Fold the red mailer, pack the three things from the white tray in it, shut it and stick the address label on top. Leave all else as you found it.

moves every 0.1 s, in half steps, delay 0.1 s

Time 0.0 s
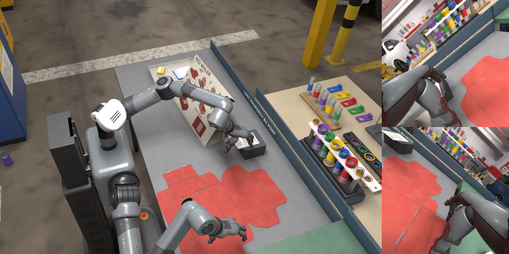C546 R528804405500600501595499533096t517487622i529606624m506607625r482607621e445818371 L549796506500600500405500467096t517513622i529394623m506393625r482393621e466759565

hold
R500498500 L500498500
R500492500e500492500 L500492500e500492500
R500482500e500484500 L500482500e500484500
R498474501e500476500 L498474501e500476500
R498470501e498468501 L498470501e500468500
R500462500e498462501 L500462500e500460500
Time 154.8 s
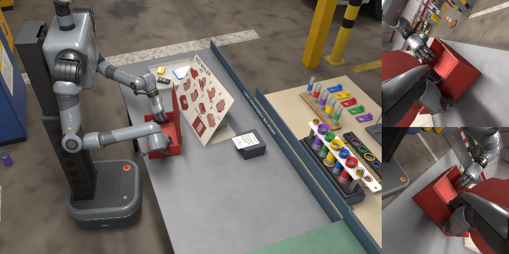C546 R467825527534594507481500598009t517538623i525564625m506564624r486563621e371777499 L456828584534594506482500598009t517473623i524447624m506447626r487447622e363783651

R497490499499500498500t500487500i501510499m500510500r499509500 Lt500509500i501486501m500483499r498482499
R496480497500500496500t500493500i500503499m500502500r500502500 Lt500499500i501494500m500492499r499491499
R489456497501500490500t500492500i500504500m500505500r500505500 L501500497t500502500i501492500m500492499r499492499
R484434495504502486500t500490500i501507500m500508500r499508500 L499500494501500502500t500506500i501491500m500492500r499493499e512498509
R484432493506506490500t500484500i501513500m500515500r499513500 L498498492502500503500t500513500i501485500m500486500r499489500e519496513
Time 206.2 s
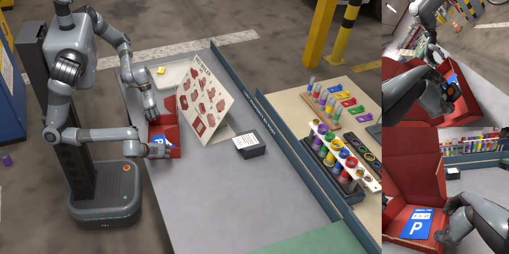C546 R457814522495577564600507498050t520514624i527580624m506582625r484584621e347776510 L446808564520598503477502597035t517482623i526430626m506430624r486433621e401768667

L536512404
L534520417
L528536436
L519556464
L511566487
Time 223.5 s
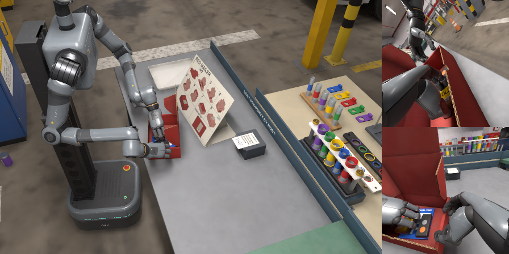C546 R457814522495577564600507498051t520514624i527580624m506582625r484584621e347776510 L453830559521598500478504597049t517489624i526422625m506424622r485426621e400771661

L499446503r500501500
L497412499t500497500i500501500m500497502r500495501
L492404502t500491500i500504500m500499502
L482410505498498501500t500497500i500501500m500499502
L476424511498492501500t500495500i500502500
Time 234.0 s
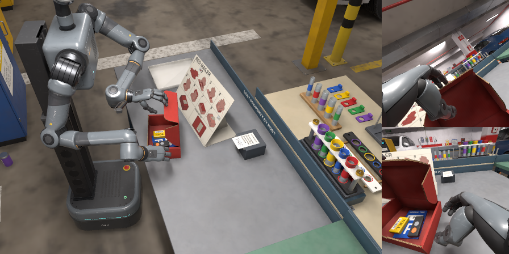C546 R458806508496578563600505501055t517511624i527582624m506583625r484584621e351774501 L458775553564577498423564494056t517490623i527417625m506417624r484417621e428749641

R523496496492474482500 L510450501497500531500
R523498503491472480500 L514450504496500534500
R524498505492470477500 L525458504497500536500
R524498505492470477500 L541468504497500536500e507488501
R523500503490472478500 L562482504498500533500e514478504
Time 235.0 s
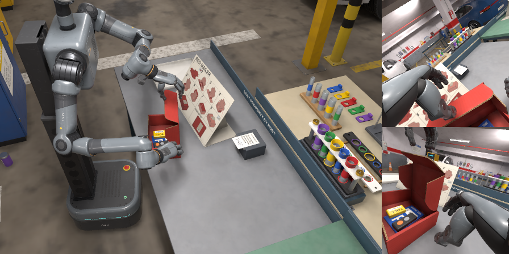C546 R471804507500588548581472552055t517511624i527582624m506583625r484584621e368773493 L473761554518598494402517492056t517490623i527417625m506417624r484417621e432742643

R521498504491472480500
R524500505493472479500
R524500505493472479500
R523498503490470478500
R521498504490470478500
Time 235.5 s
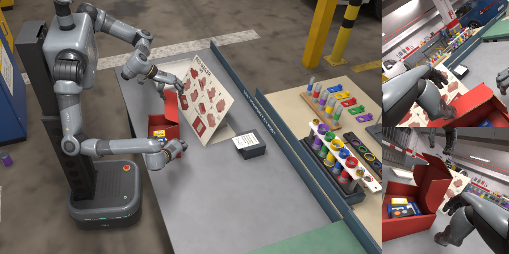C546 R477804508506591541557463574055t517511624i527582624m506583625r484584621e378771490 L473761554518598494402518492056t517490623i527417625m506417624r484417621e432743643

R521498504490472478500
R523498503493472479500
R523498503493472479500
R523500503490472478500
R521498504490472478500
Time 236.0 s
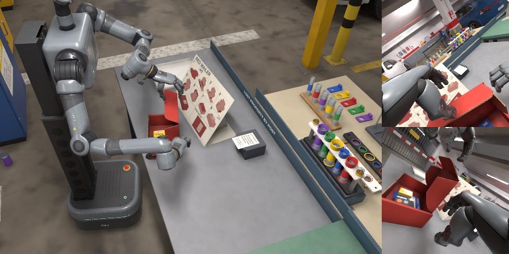C546 R484804509515592536527461588055t517511624i527582624m506583625r484584621e388769489 L473761554518598494402518492056t517490623i527417625m506417624r484417621e432743643

R521498504490472478500
R521498504491472480500
R523498503491470480500
R523500503492470477500
R523500503492472477500
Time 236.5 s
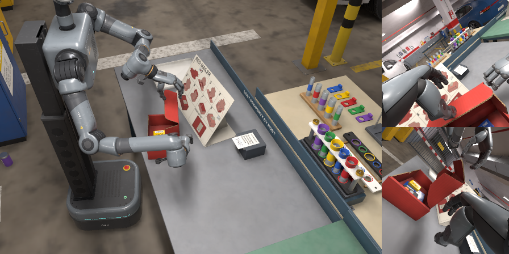C546 R490803510525591533494467594055t517511624i527582624m506583625r484584621e397766488 L473761554518598494402518492056t517490623i527417625m506417624r484417621e432743643

R520498503491474480500
R513498502493482488500
hold
hold
hold
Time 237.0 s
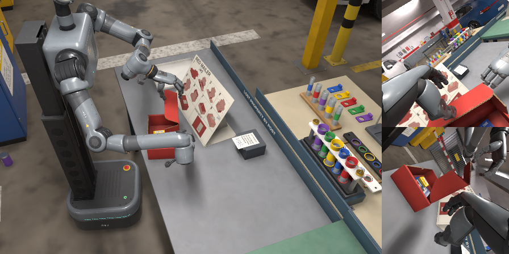C546 R494803510530589533475474593055t517511624i527582624m506583625r484584621e402764489 L473761554518598494402518492056t517490623i527417625m506417624r484417621e432743643

hold
R507506544500502500500 L515524503499500503500
R515512588 L525548504498502505500t500497500i500502499m500503500r500502500
R521514610500502500500 L516554507498502505500t500496500i500501499m500501500
R519512607 L496546505498502505500t500491500i500503500m500502500r500505500
R511524588 L482542501499500507500t500496500i500504500m500504500
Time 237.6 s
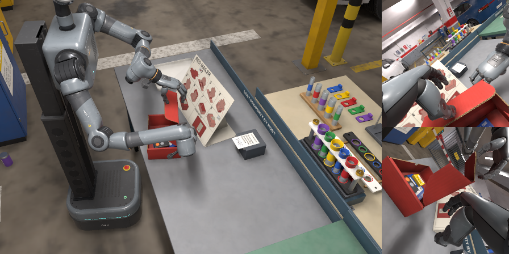C546 R497806528530590532477474594055t517511624i527583624m506583625r484584621e404768496 L476770554514599493401514493051t517487623i527419624m506419625r484419621e430746645

R504536564502502499500 L476538498499500507500t500496500i500505500m500505500r500505500e491512505
R495550535 L476534495501500506500i500505500m500505500r500504500
R486556512 L482530496500500504500t500497500i500502500m500501500
R481544499 L483530498t501490499i500505499m500502499
R478522498 L478530498499500498500t502484498i499509499m500504499
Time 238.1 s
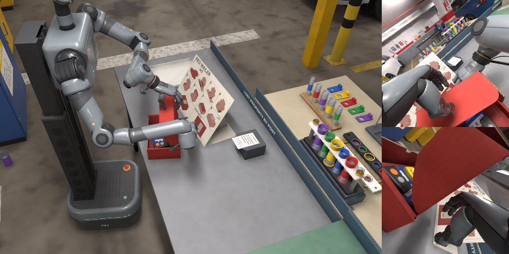C546 R496817540531589532478474594055t517511624i527583624m506583625r484584621e402771501 L470779554509599493401508493040t516480623i526425625m506424625r485425621e428749645

R476508498 L466532496500500488500t501485498m500505499
R474502499 L454534496502500478500t500511502i500495501m500498501r500498500
R471500498 L447542495502500471500t500515502i501494501
R473500497 L448548497503500469500i500495501m500498501r500500499e489516497
R486500499 L454548496503500469500t500510500i500498500m500499500r500500499
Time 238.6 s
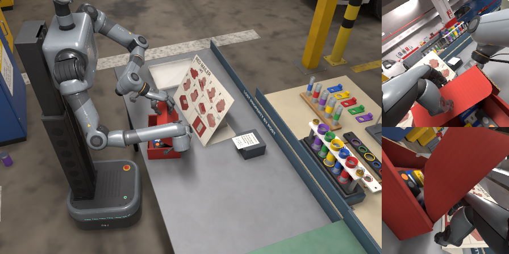C546 R489819540531589532478474594055t517511624i527583624m506583625r484584621e395773499 L460788553525597494403525493042t517482624i526424625m506424625r485424621e424754645

R496500500 L462546498502500471500i500501500
L472538500501500474500t500503500
L481530499501500474500t500499500i500502500r500501501
L487526501501500474500t500490499i500504499m500502499r501506501
L489526501501500474500
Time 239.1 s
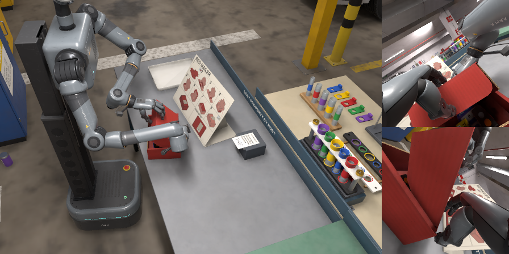C546 R488819540531589532478474594055t517511624i527582624m506583625r484584621e394774499 L452797553549587495413549494048t517488624i526424625m506423625r485424621e421758642

L491524500501500474500m500502500r500501500
Ri500501501 L491522500502500478500r500502499
L496516500501500486500t500493500i500503500
Lt500493500m500502500
hold
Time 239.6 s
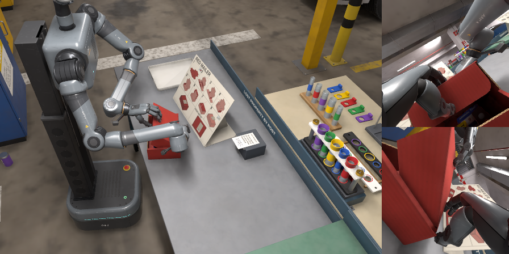C546 R488819540531589532478474594056t517511624i527583625m506583625r484584621e394774499 L450802553564577496423564495042t517484623i526426624m506425624r485426621e419760639

Lr500501500
Ri500500499 L503502501
L500506500500500496500e489510501
L498512501501500490500e481518499
L497514499500500488500e482518496
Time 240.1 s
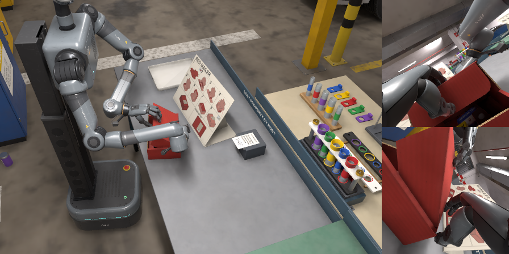C546 R488819540531589533478474594055t517511624i527582625m506583625r484584621e394773499 L450802553566575496425566495042t517484624i526426625m506425624r485426621e417762638

Ri500501500 L497514499500500488500e484516495
L498516501501500490500t500493499i500504499m500503499e482516496
L498516501501500493500r500502500e481514499
L498514501m500503500e482514501
R500502500i500501500 L498512501t501493499m500502500e483514503
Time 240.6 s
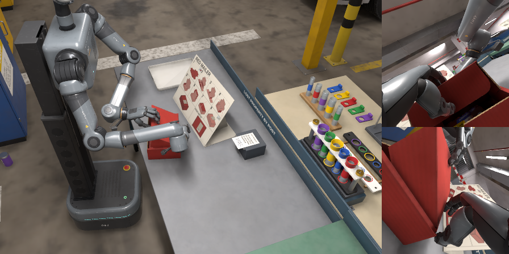C546 R488819540531589532478474594056t517511624i527583625m506583625r484584621e394773499 L448805552572569496431572495040t517483624i526427624m506426624r485427621e413766638

L498510501501500502500i500503500e484514504
Ri500501500 L498510501500500504500e485512506
L497510499499500510500e484512509
R500500500 L497508499499500514500t500496500i500502500e485510511
L498506501499500519500t500499500i500501500m500501500
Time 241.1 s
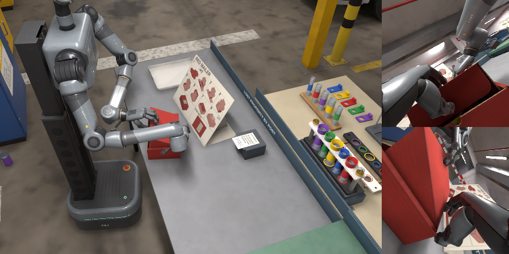C546 R488819540531589533478474594056t517511624i527583625m506583625r484584621e394774499 L447808552569573496427569495038t517482623i526427624m506427624r485427621e408769639

L496504500498500524500t500501500i500499500m500499500r500499500
L493506499498500529500t500501500i500498500m500498500r500498500
L493506499499500531500t500498500i500500499m500500499r500499500
L493508499497500531500t500499500i500500499m500501500
L491514500497500531500t500503500i500497500m500498500r500497500
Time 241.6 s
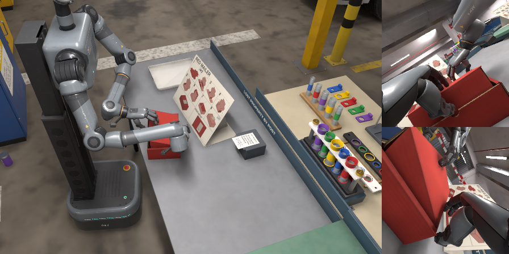C546 R488819540531589533478474594056t517511624i527583625m506583625r484584621e394773499 L445810552549587495413549495043t517484624i526426624m506424624r485425621e406771643

L490524499500500528500t500506500i501492501m500493500r499492500
L491532500498500522500m500493500e494504501
L496532500498500513500t500503500
L500526500m500497500
Ri500500501 L500516500
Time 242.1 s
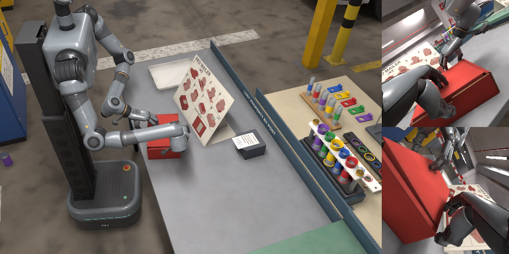C546 R488819540531589533478474594056t517511624i527584625m506583625r484584621e394773499 L442817552531595494405531494055t517489624i527418625m506416624r484418621e404772644

hold
hold
Ri500499500 Lm500500501
R503494498 L502496503m500501501
R517464493i500498499 L504462516
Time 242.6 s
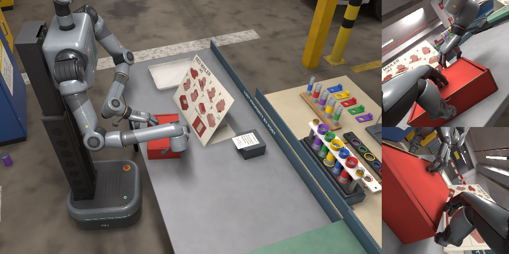C546 R488819540531589533478474594056t517511624i527583625m506583625r484584621e394773499 L442818552531595494405531494056t517489624i527418625m506415624r484418621e404772644

R528430484 L507428528501502502500t500497500i500503500m500502500r500503500e517486534
R521426456i500500499 L510426534502510503500t500491500i499508500m500508500r501508500e525478545
R509444431500502500500t500502500i500497500m500497500r500497500 L511446533504520503500t500488500i499512500m500512500r501512500
R510456428501508502500t500508500i499492500m500491500r501492500 L512464530505528504500t500490500i500505500m500512500r500505500
R520466441503514505500t500511500i499488500m500488500r501488500 L512478530506534506500t500497500i500505500m500505500r500505500
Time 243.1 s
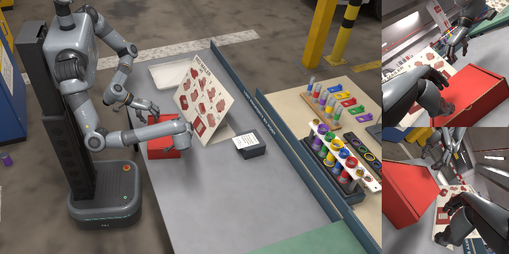C546 R493802527532589532480473594050t517513624i526579625m506580625r484581621e398769493 L444803560528596492404528508035t517479624i526428625m506426625r485427621e410766657

R533480465507524508500t500503500i500499500m500496500r501493500 L514484529506536506500t500498500m500503500
R544488484508532509500t500505499i500497500m500499499r501494500 L515484531504536507500t500497499i500504499e520448569
R549492498508534509500t500501500i500498500m500497500r500498500 L514484533504536507500t500499500i500501500m500502500
R552492498509536508500t500504500i500495500r500497500 L514484533507536508500t500496499i500503499
R550492499509536508500t501500500i500499500m500501500 L514484529507536508500t500500501i500499501
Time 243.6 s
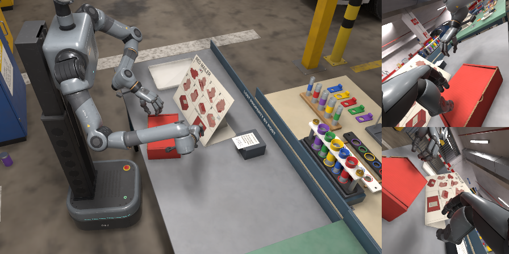C546 R504799522532590530509466593035t517520624i526571625m506572625r485571621e402768494 L448798569518598489411521541029t517476623i526431624m506430625r485430621e414753675

R551492497508536509500t501509498i500496499m500499499r500499500 L516482528504536507500i500499500
R550492495508536509500t500502500i500499500m500499500 L514484529504536507500t500501500
R552492498508536507500t500504500i500498500 L514484529506536506500e514426541
R550492499508536507500t500508499i500495500m500496500e515506523 L514484529507536508500
R549492498508536509500t500499500i500501500m500499500 L514484529507536508500
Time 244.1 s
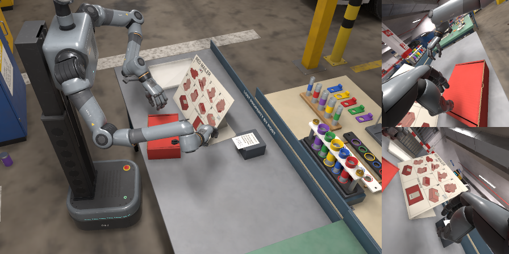C546 R518796521534590527542460582026t517527623i525568624m506570624r485570621e407768499 L451794576508599490430513570029t517476623i526430624m506430625r485430621e418734687

R550492499508536509500 L514482529505536509500
R552492498509536508500 L514482529504536507500
R550492499509536508500 L514484529504536507500
R549492498508536509500 L515484526507536508500
R551492497508536509500 L515482526507536508500
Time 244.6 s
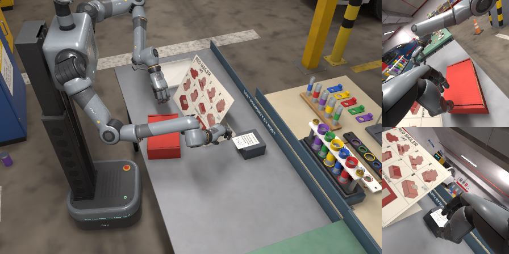C546 R532794520533592523570460559029t517524623i526570624m506570624r485570621e413767505 L455790584499600493457506590030t517476623i526430624m506430625r485430621e421711690

R551492497507534508500 L513484527507534508500
R546492500506532506500 L515486526506530506500
R539494501506528506500 L513486523505526504500e513424463
R532494500506524506500 L508488518505522504500e504472486
R516496500 L500494509503514505500e502502499
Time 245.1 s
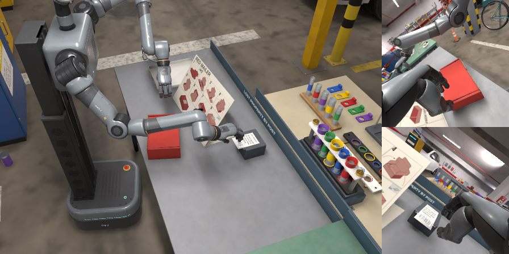C546 R544792519532592521586462534030t517524623i526570624m506570624r485570621e420764511 L458786590493600498482500598030t517476623i526430624m506430625r485430621e425689682

R503500501500504500500
R500500500
hold
hold
hold
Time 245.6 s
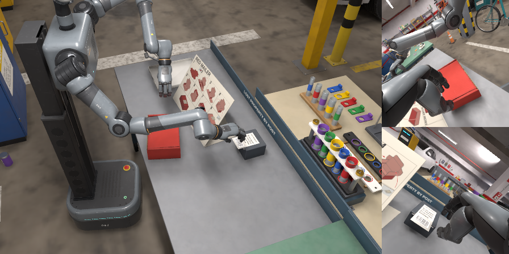C546 R544792519532592520587462532030t517524623i526570624m506570624r485570621e421764511 L458786591492600499485500599030t517476623i526430624m506430625r485430621e426690682

L499500503
hold
L498500501
hold
hold
R492522511505500488500
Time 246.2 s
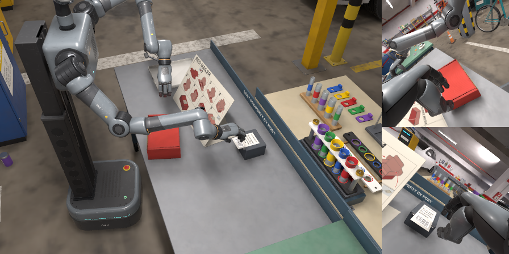C546 R544792519532592520587462532030t517524623i526570624m506570624r485570621e421764511 L458786591492600499485500599030t517476623i526430624m506430625r485430621e425690683

R488544523510500474500
R483556528512502468500
R485552527512502468500
R485554527512500468500
R487556526511500471500e483514514
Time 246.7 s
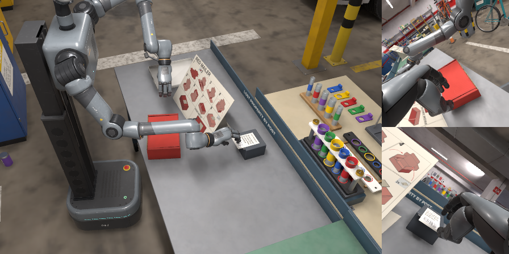C546 R542805527556577529573437527030t517524623i526570624m506570624r485570621e410772514 L458786591492600499485500599030t517476623i526430624m506430625r485430621e425690683

R498552522510502476500 L500500500
R514542522507502480500
R529530518504500486500
R536520519
R538510515501498497500
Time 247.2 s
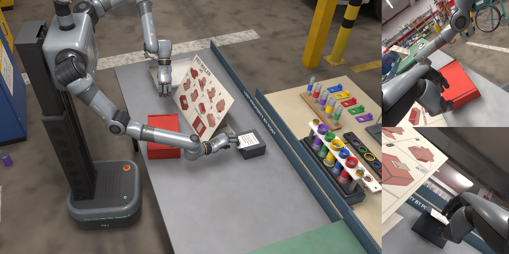C546 R547815532568566532563425522030t517524623i526570624m506570624r485570621e419768520 L458786591492600499485500599030t517476623i526430624m506430625r485430621e425690683

R532504512
R518498508
R505500502
hold
Rt500501500i500498500m500497500r500497500
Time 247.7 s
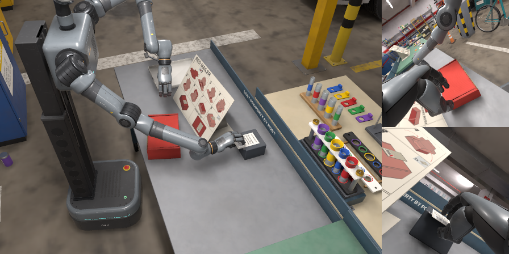C546 R551815534568565533562424522030t517524623i526570624m506570624r485570621e428760521 L458786591492600499485500599030t517476623i526430624m506430625r485430621e425690683

Rt500504500i500496500m500495500r500495500
hold
Ri500496500m500495500r500495500
Rt500503500i500496500m500495500r500495500
Ri500496500m500495500r500495500
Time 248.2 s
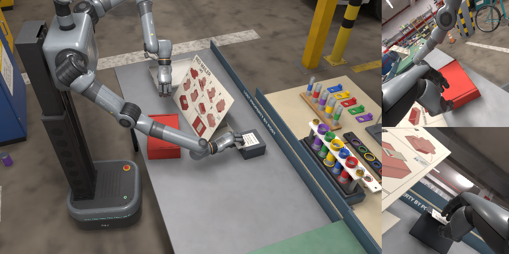C546 R552815534568565533562425522020t517528623i525565624m506563625r486563621e428760521 L458786591492600499485500599030t517476623i526430624m506430625r485430621e425690683

Rt500503500i500496500m500495500r500495500
Rt500503500i500496500m500495500r500495500
Rt500503500i500496500m500495500r500495500
Rt499503500i500496500m500495500r500495500
Rt499504500i500496500m500500499r500495500
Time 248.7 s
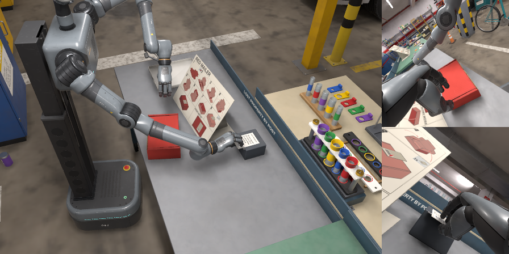C546 R551815534568565533562425522011t517531623i525559624m506557625r487556621e428760521 L458786591492600499485500599030t517476623i526430624m506430625r485430621e425690683

Ri500496500m500501499r500496500
Rt500503500i500496500
Rt500499500i500495500r500499500
R501500502t500502499i500498500
Rt501507498i500498499m500499500r500498499 L501500502
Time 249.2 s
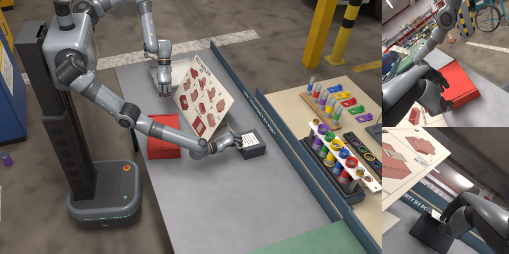C546 R551815534568565533562425522008t517531624i524554625m506558624r487553621e428760521 L458786591492600499485500599030t517476623i526430624m506430625r485430621e425690683

Rt501510498
Rm500498500
R501502502t501506499i500498499
Rt501505498i500495498m500498499r500496498
Rt501506498
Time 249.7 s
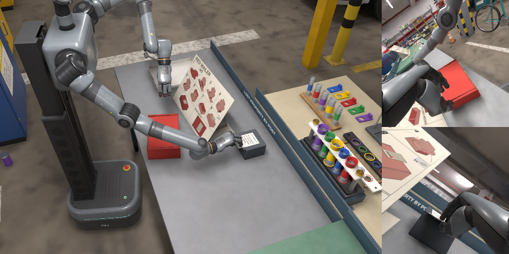C546 R551815534568565533562424522004t517536623i524554624m506557624r487554621e427761521 L457786591492600499485500599030t517476623i526430624m506430625r485430621e425690683

Rt501507498i500494498m500498499
Rt501509498m500498499r500497499
hold
Rt501510497i499494498m500497499
Rt501510497i499493497r500496498
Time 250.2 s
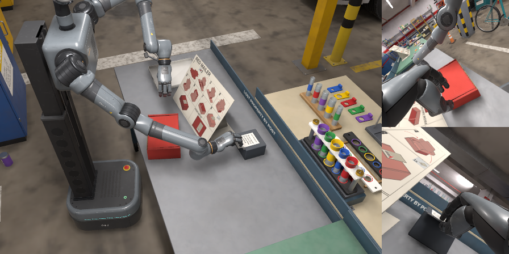C546 R551814534569565533561424522001t517537623i524554624m506556624r487554621e428761521 L457786591492600499485500599030t517476623i526430624m506430625r485430621e425690683

R500504500
R497494499
R492482498
R484470493i499493497r500497499 L499500498
R478462489
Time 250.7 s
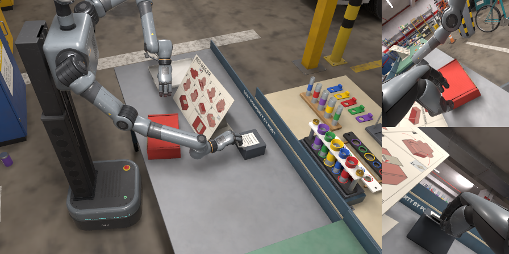C546 R550811533568566533562425522000t517540622i524552623m506555624r487551620e421766520 L458786591492600499485500599030t517476623i526430624m506430625r485430621e425690683

R476454490i499493498m500497499r500501500 L496498497
R478452494t501506498r500501501
R484448495e460520474
R484444495m500497498e465514474
R482440496t502507498r500499500 L501500502
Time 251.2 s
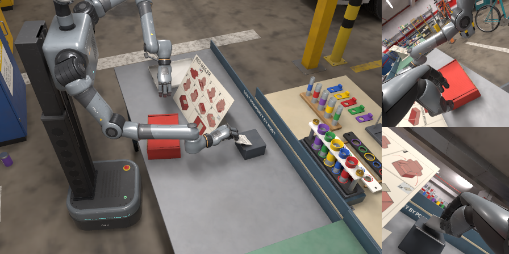C546 R544798531568566533562425522000t516540622i524551624m506554624r487552621e409773515 L458786591492600499485500599030t517476623i526430624m506430625r485430621e425690683

R484444495
R490466499
hold
R501500502
hold
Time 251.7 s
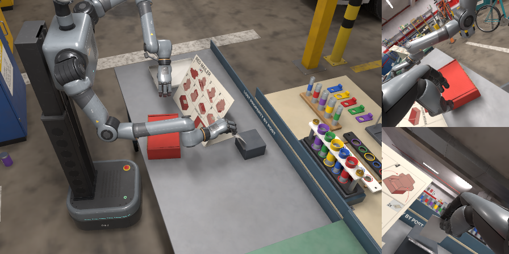C546 R542790531568566533562425522000t517540622i524551624m506554623r487551621e406774513 L458786591492600499485500599030t517476623i526430624m506430625r485430621e425690683

B499500499
B491500498
B477500496
B461500494
B451500492
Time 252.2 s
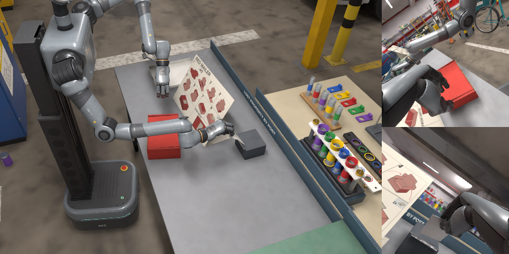C546 R534792528567566532563425522000t517540622i524551624m506554623r487551621e397774512 L451787590491600499486500599030t517476623i526430624m506430625r485430621e417690681

B448501491
B451501491
B460500494
B475500499
hold
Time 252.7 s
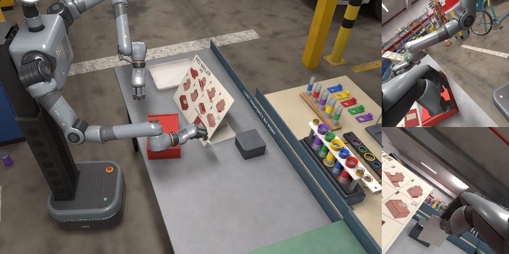C546 R507789521569565530562424520000t517540622i524551624m506554623r487551621e372774509 L425785585493600499488500599030t517476623i526430624m506430625r485430621e397690678

hold
hold
L500500500
hold
hold
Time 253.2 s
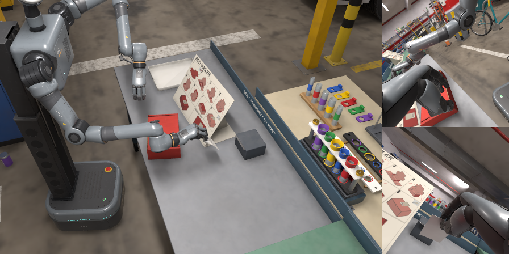C546 R508790522569566530563425520000t517540622i524551624m506554623r487551621e372774509 L426786585492600499488500599030t517476623i526430624m506430625r485430621e397690678

hold
hold
hold
hold
R471490514499504510500
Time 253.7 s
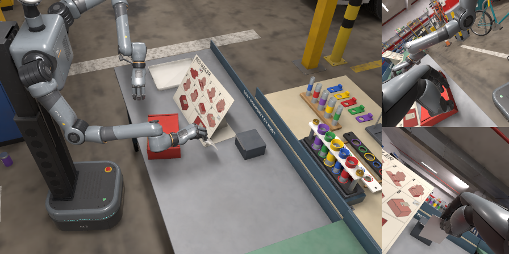C546 R508790522569566530563425520000t517540622i524551624m506554623r487551621e372774509 L426786585492600499488500599030t517476623i526430624m506430625r485430621e397690678

R444480527495508519500
R432472534495512524500e444530548
R424468536495516528500e445524540
R419468539494516531500e446518526
R416468538494516531500e452514509
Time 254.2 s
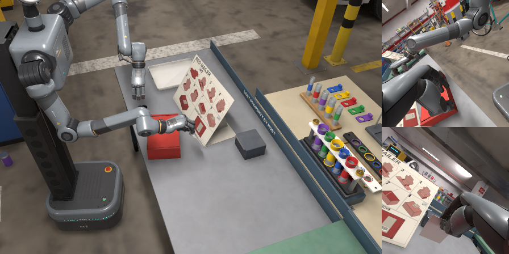C546 R489785530554582520580443516000t517540622i524551624m506554623r487551621e357781518 L426786585492600499488500599030t517476623i526430624m506430625r485430621e397690678

R419472539494516526500e456508488
R422482544495514519500e454504475
R427492550497510506500e448502472
R433506556501506493500e432504481
R441518558501502481500e422502496
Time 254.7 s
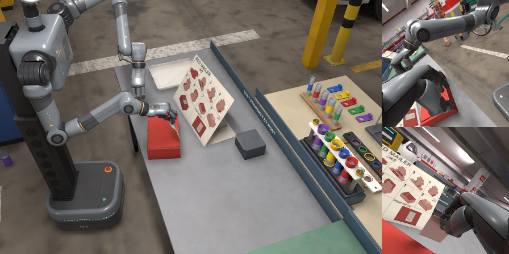C546 R469782542547587512587452507000t517540622i524551624m506554623r487551621e343782514 L426786585492600499488500599030t517476623i526430624m506430625r485430621e397690678

R448526559503500473500e417500512
R457532554503500473500e427498525 L510504501
R470538540503498480500e447498528 L535518501500498500500
R483540523501498490500e466498521 L559528499
R492542509e481498506 L568532498500498500500
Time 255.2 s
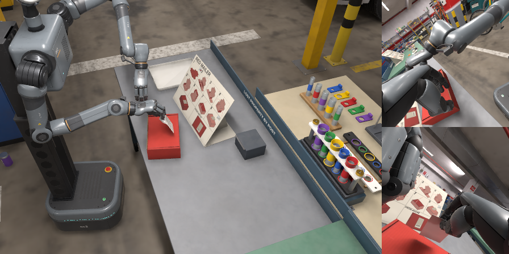C546 R459790554563577513577436506000t517540622i524551624m506554623r487551621e327782520 L432789585492600499487500599030t517476623i526430624m506430625r485430621e399694676

R489540501e485496497 L568532498
R482536496e479496496 L564532500499496498500
R474534499t501511496i500495498m500498500r500499500e474494499 L564530500
R472530500e471494502 L564530500
R474534499e473494508 L564532500500498500500
